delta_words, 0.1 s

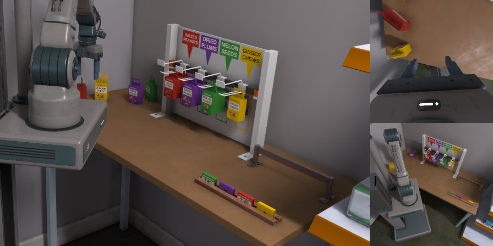R -337 535 1817, 1 100 0, 90 0 -43, 72. Base. Camera 707, 3 36 93, 100 -8 0

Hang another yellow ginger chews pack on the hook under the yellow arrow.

R left 50 down 6 away 26 ccw 3
